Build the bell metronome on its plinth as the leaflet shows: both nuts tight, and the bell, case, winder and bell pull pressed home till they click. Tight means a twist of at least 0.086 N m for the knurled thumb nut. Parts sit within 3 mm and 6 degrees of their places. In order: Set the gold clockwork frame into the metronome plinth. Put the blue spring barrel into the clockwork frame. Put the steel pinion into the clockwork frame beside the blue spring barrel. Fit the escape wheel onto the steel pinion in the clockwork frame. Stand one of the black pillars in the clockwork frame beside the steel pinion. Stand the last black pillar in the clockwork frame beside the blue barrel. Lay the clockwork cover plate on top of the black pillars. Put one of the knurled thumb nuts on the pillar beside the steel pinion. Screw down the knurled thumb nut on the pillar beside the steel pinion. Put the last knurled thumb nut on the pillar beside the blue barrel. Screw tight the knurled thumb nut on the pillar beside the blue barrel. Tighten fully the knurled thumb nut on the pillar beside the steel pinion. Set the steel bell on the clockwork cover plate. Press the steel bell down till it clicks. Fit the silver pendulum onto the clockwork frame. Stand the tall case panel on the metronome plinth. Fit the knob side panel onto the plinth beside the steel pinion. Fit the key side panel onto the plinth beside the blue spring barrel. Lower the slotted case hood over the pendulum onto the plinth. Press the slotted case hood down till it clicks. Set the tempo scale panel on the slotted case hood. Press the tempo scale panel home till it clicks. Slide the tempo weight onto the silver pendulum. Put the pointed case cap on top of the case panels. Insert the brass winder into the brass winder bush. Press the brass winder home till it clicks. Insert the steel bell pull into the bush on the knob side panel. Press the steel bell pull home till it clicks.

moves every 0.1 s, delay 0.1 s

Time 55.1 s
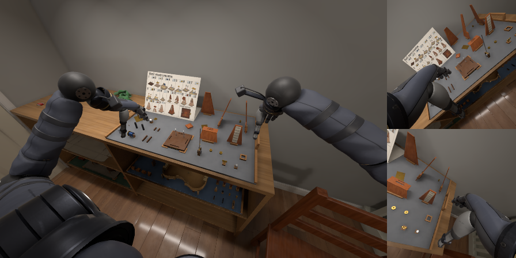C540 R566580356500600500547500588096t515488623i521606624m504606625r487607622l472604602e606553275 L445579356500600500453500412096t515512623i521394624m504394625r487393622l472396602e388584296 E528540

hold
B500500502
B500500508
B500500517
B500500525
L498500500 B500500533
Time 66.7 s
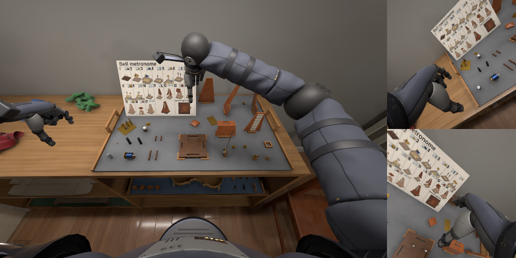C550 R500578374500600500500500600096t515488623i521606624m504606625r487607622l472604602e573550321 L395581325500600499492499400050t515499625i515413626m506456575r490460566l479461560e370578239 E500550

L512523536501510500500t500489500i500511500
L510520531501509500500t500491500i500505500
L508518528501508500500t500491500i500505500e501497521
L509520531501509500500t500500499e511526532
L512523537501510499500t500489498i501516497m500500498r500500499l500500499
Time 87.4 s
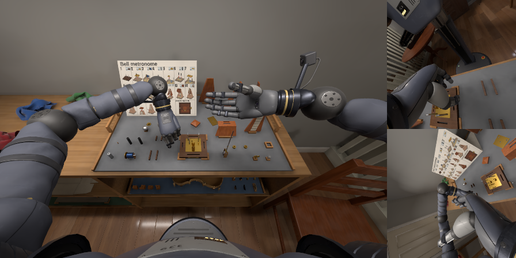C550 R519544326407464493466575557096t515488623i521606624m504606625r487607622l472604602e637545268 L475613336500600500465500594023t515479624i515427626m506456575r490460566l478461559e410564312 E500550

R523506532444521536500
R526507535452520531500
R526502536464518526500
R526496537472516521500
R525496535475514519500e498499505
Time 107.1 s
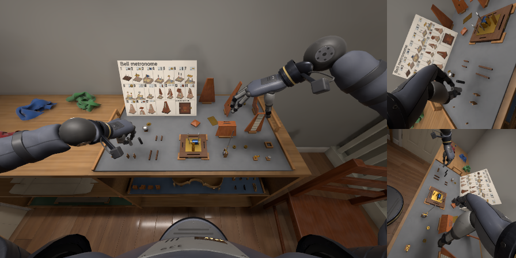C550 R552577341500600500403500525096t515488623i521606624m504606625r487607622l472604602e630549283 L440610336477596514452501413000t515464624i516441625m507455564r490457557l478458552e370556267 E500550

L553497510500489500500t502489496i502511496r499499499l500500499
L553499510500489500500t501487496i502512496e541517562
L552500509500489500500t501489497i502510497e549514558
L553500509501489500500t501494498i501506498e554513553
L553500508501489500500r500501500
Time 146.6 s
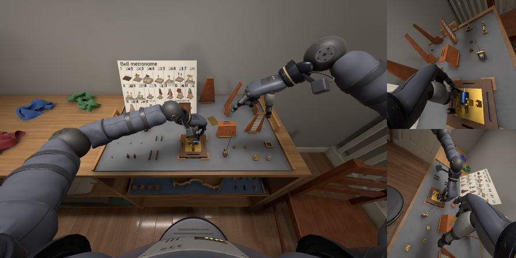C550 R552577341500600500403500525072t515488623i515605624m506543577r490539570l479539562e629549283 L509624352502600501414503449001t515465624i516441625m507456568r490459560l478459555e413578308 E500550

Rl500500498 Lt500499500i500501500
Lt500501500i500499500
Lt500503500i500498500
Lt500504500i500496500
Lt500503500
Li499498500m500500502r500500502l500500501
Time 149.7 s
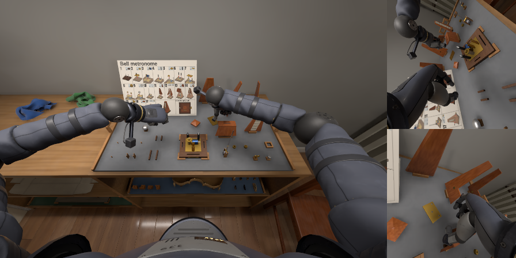C550 R535622381499600500567500574031t516515607i516578608m506544574r490540566l478539560e585569315 L465607355486587548404500473007t515469624i515437625m506456574r490460566l479461560e380563286 E500550

R492521517501526500500
R495523513501520500500
R497522509501513500500
R499513504501506500500
hold
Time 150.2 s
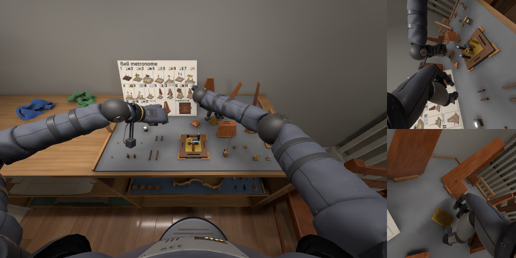C550 R531635389500600501592500540031t516515607i516578608m506544574r490540566l478539560e561574318 L465607355487587548404500473007t515469624i515437625m506456574r490460566l479461560e380564285 E500550

R501499500500500500500
hold
hold
R499507500500500498500
R499514501
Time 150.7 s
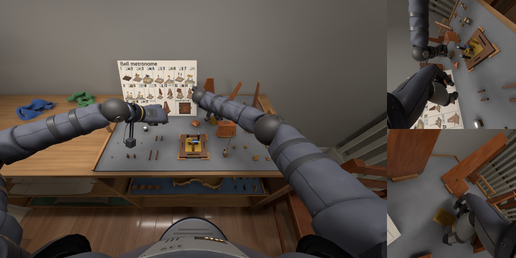C550 R531635389500600501592500540031t516515607i516578608m506544574r490540566l478539560e560574318 L465607355487587548404500473007t515469624i515437625m506456574r490460566l479461560e380564286 E500550

R498516500
R499513500
R500508500
hold
R501503499500500499500
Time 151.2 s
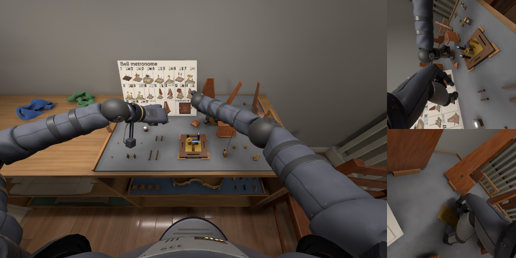C550 R531641390501600501592499540030t516516607i516578608m506544574r490540566l478539560e557576318 L465607355487587548404500473007t515469624i515437625m506456574r490460566l479461560e380564286 E500550

Rt501503500i501496500
R501503500t501505500
Ri501495500
Rt501506500i500495500
Ri500495500
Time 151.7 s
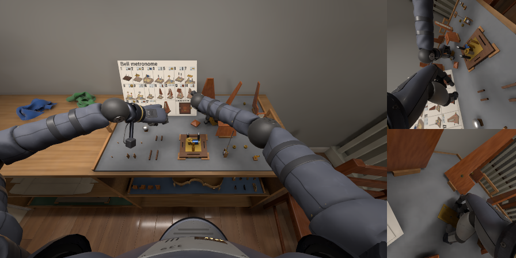C550 R531641390502600501592498540025t516519607i517574608m506544574r490540566l478539560e557576317 L465607355487587548404500473007t515469624i515437625m506456574r490460566l479461560e380564286 E500550

Ri499500500
Rt500501499i500497499
Rt500507498i501492497m500500498r500500498l500501498
Rt501512497i503486495m500500497r500500497l501500497
Rt501514496i503486494m500500497l501501497
R501501500t501515496i503484494m500500497r500500497l501501497
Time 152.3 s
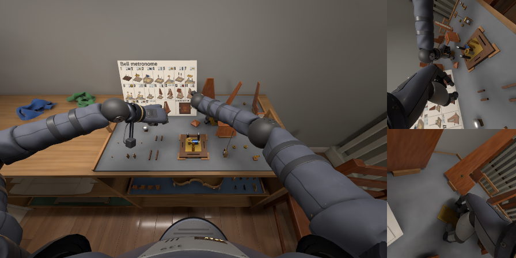C550 R531641390502600501592498540023t517520606i517572608m506544572r490540564l479539557e556576317 L465607355487587548404500473007t515469624i515437625m506456574r490460566l479461560e380564286 E500550

R501498500m500500497r500500497
R501494500m500500497l500500498
R500489500m500500497r500500497l500500498
R500487500
R500491499m500500497r500501497l500501498
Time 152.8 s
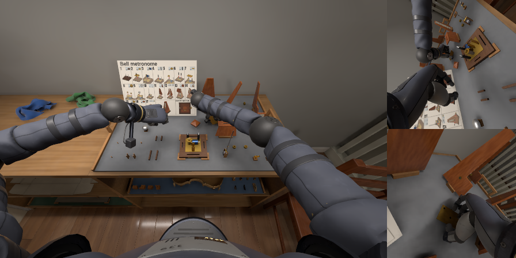C550 R531638390502600501592498540023t517520607i518571608m506544567r490540560l479540554e557575317 L465607355487587548404500473007t515469624i515437625m506456574r490460566l479461560e380563285 E500550

hold
R500499500m500500497l500501498
Rm500501498r499501498
hold
hold
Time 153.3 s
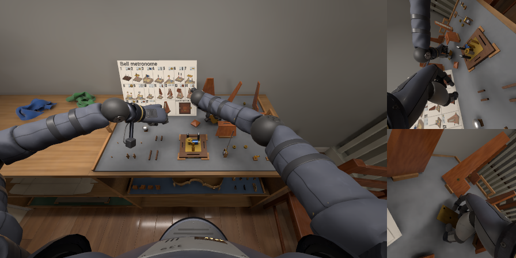C550 R531636389502600501592498540023t517520607i518571608m506545563r490542556l478541551e558574318 L465607355487587548404500473007t515469624i515437625m506456574r490460566l479461560e380563285 E500550

R500489500500495500500t501516494m500500499r500502499
R500478500500489501500
R500465498500483501500e533483503
R497459495500478501500e536479502
R491465487499476502500e533483500
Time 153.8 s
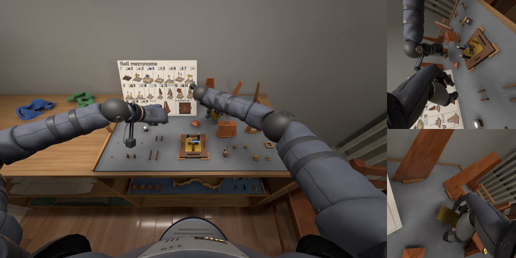C550 R531625389501600501583498556023t517520607i518571608m506545563r490543556l478541551e566571319 L465607355487587548404500473007t515469624i515437625m506456574r490460566l479461560e380563285 E500550

R485476478499476502500
R479487470499476501500
R475494465499476501500
R472498462499477501500
R472500460499477502500e512501496
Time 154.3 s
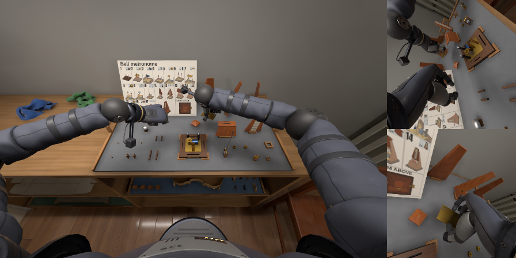C550 R519616373499600500546501589023t517520607i518571608m506545563r490543556l478541551e582567317 L465607355487587548404500473007t515469624i515437625m506456574r490460566l479461560e380563285 E500550

R471501459498476502500e509500497
R471500460498476501500e505501498
R472501462499477501500e502502499
R475503466499480501500
R484508479499488501500
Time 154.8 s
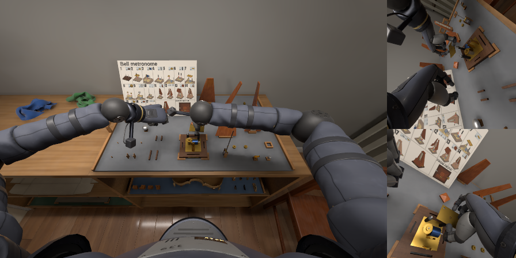C550 R506617353497600498509502600023t517520607i518571608m506545563r490543556l478541551e585567316 L465607355487587548404500473007t515469624i515437625m506456574r490460566l479461560e380563286 E500550

R493511492
R499508498499499500500
hold
hold
hold
R500500500502499503500
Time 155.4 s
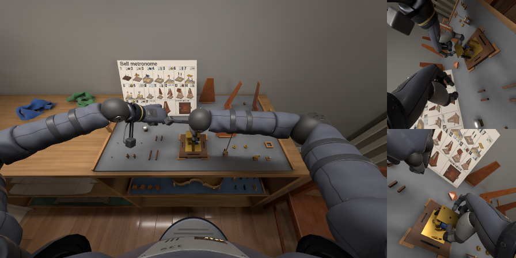C550 R503620349497600496502504600023t517520607i518571608m506545563r490543556l478541551e584569315 L465607355487587548404500473007t515469624i515437625m506456574r490460566l479461560e380563285 E500550

R500501499504499505500
hold
R501500500501500501500
hold
hold
